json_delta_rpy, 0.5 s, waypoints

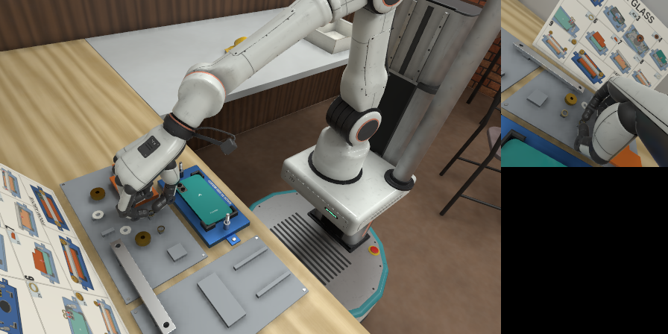R 643 -72 16, 5 0 -100, 100 -1 5, 0, tips 24 51 155, 26 79 157, 9 62 93, -14 58 83, -30 58 75. Base. Camera 837 396 616, -53 -52 -67, -77 63 12

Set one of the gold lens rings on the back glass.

{"arm": {"position": {"x": -50.5, "y": -16.7, "z": 22.7}, "thumb": {"thumb_x": 0.3, "thumb_y": 3.9, "thumb_z": -1.6}, "index": {"index_x": 0.5, "index_y": -3.7, "index_z": -1.7}, "middle": {"middle_x": 0.0, "middle_y": 0.5, "middle_z": -1.8}, "ring": {"ring_x": -1.2, "ring_y": 2.2, "ring_z": -1.4}, "little": {"little_x": 0.6, "little_y": 0.0, "little_z": -0.3}}, "base": {"forward": 0.2, "left": -0.2, "turn_left": 0.0}}
